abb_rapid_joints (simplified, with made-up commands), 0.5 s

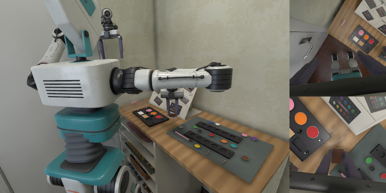R joints 63 94 -68 133 -97 81 45, 322 -381 79, 11 -1 -99, -8 -100 1, 35. L joints 135 6 -99 57 -49 111 -125, 439 37 435, 0 0 -100, 0 -100 0, 128. Torso joints 351. Base. Camera -471 -430 480, 91 26 -33, 25 -97 -7
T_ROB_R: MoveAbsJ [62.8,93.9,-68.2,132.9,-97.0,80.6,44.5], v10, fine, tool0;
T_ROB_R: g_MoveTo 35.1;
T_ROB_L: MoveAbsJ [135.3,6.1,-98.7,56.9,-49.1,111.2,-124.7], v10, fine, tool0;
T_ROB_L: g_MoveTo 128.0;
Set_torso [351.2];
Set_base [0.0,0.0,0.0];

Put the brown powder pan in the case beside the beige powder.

T_ROB_R: MoveAbsJ [66.4,70.6,-70.0,135.1,-99.5,88.0,23.1], v300, fine, tool0;
T_ROB_R: g_MoveTo 26.0;
T_ROB_L: MoveAbsJ [135.4,5.9,-98.6,56.6,-49.1,111.4,-124.8], v10, fine, tool0;
Set_torso [349.6];
